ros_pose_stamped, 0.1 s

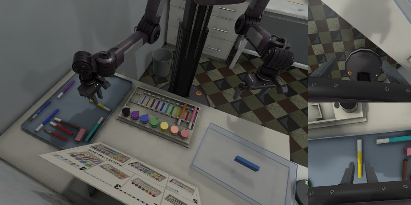R 340 -572 63, 1 -1 -100, 84 -55 2, 24. L 434 94 98, 0 0 -100, 0 -100 0, 110. Base. Camera 813 -396 670, -57 10 -82, 14 99 2
right_pose: {position: {x: 0.3404, y: -0.5715, z: 0.0634}, orientation: {x: 0.879, y: 0.476, z: 0.003, w: 0.007}}
right_gripper: {position: 0.0239}
left_pose: {position: {x: 0.4336, y: 0.0941, z: 0.0985}, orientation: {x: -1.000, y: 0.000, z: 0.001, w: 0.001}}
left_gripper: {position: 0.1100}
base: {forward: 0.0000, left: 0.0000, turn_left: 0.000}

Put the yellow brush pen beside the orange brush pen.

right_pose: {position: {x: 0.3375, y: -0.5773, z: 0.0583}, orientation: {x: 0.897, y: 0.441, z: 0.001, w: -0.002}}
left_pose: {position: {x: 0.4335, y: 0.0946, z: 0.0984}, orientation: {x: -1.000, y: 0.000, z: 0.001, w: 0.000}}
